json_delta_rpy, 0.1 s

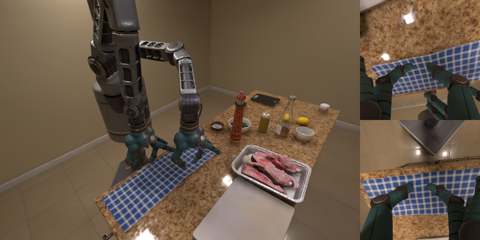R 224 -480 989, -4 4 -100, 77 63 -1, 42, tips 0 -37 232, 37 164 206, 0 34 235, -37 164 207. L 467 -504 1003, -3 4 -100, -87 -49 1, 43, tips 0 37 232, 37 -164 206, 0 -34 235, -37 -164 207. Camera 466 -1155 1679, -4 84 -53, 100 1 -6

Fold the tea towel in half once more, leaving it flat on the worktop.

{"right": {"position": {"x": 10.2, "y": 10.8, "z": -3.9}, "rotation": {"roll": 0.3, "pitch": -0.1, "yaw": 1.5}}, "left": {"position": {"x": -14.3, "y": -10.2, "z": -6.4}, "rotation": {"roll": 0.2, "pitch": 0.0, "yaw": 3.8}}}
